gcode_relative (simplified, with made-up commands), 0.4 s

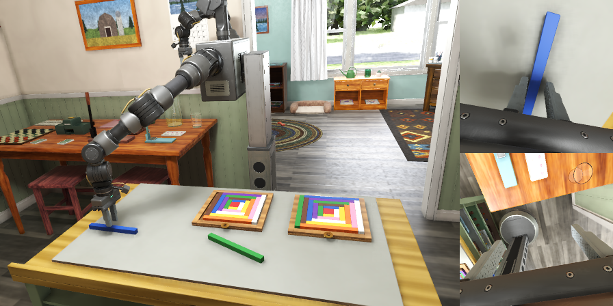R 414 -349 518, 0 0 -100, 0 -100 0, 110. L 341 724 58, 0 0 -100, 1 100 0, 28. Base. Camera -449 1636 711, 28 -89 -35, -96 -27 -8

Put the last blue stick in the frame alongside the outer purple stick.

T2 G91 G1 X-0.2 Y0.2 Z-15.0
